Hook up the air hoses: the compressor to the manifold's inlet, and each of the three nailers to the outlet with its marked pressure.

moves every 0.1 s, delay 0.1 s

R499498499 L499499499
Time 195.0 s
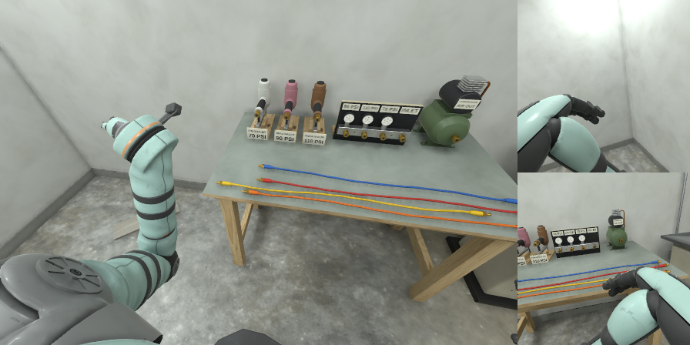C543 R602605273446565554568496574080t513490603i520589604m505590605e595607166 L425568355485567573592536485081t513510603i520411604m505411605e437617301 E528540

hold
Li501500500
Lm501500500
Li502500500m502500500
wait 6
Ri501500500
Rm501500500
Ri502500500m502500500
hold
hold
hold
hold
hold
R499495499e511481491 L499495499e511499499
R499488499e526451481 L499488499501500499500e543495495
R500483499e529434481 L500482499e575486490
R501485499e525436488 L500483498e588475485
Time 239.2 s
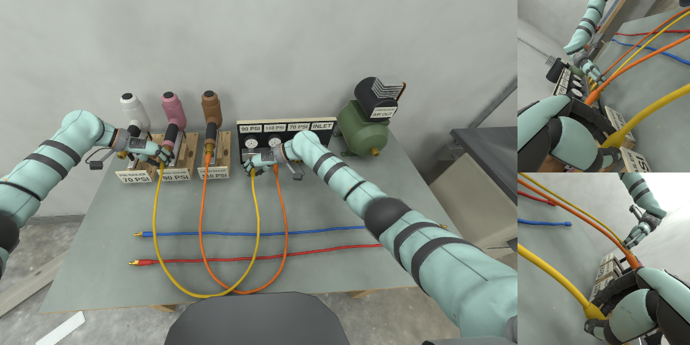C551 R493642361466593513406466495011t514527604i521550605m506551605e563599296 L423626357516598514402517489011t512473604i521450605m505449605e388581280 E497549

R501499499
Rt502521492i497490497 Lt504478492i497512495m500510496
R501499502t504534482i496483493m498483491 L500498501t506466482i496518491m500516492
R501499504t506543471i495477488m498478486 L500498504t508457471i495524487m499522488
R500498507500500496500 L500498507500499504500t508457471
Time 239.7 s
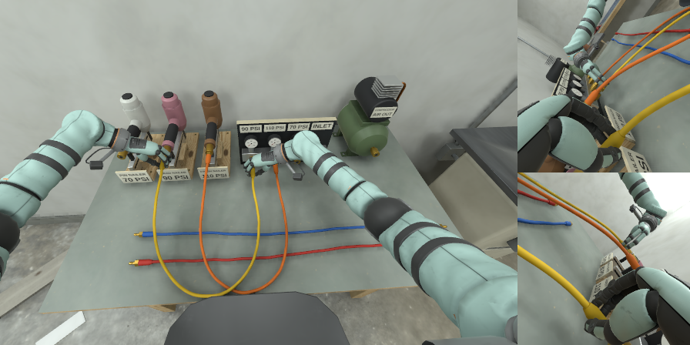C551 R493643362466593513406466495010t514528604i521550606m506551605e563598297 L423626358516598514402517489010t513472604i520450605m508449605e389581281 E497549

R500498510501500491500i494476488m498477486 L501498509500499510500
R500499509501501486500 L501499509499500514500t508457471i495524487m497522487
R501498508501501483500 L501499508499500517500
R500498508501501482500 L502499508499499519500
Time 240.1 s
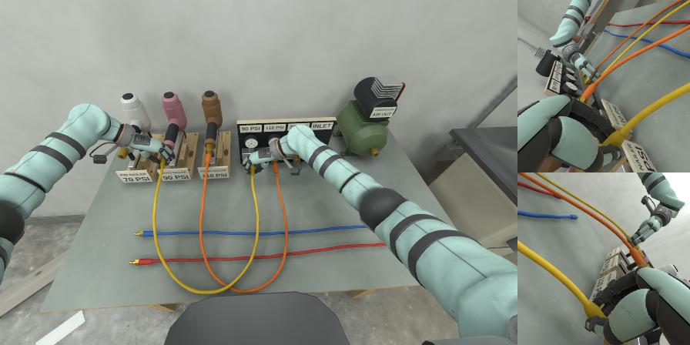C551 R493643365481597514402482494009t515529604i521551606m505551605e559593302 L423626361500599513401501489009t513471604i521450605m506449605e391578286 E497549

R499499508501501481500 L501499508499499519500
R499500509501500481500 L501500508499500519500
R499499509502500480500 L501500508499500519500t507457470i495523488m497523486
R499499507502501480500 L501500507499499519500
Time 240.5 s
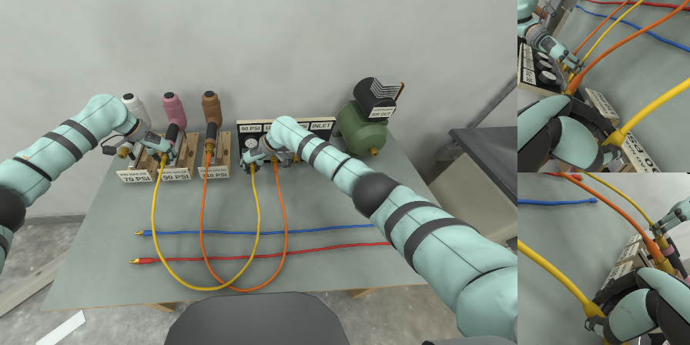C551 R493643367508598516401509494009t515529604i522551606m505551605e552586307 L423626362472595512404473490009t514471604i521450605m506449605e393573290 E497549

R500499506501501482500 L501499506499499518500
R502499506501501494500 L499499506500499506500
R504499506500501508500 L497498506501499492500
R505499507499501516500t505542471m498477487 L496498506501499484500
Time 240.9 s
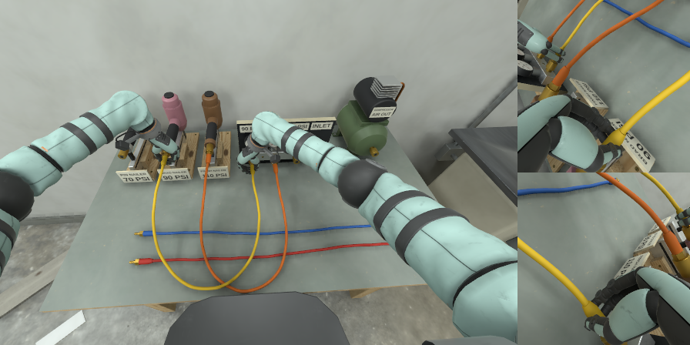C551 R493642367522596517403524494009t515529604i522551606m505551605e550584308 L423626363459591511409460490009t514471604i520449605m507448605e395572292 E497549

R505499507499501518500 L496498506501500482500
R505499507499501519500 L496499506502500481500
R505500507499500519500 L496499506502499481500
R504500507500501519500 L496500506501499481500
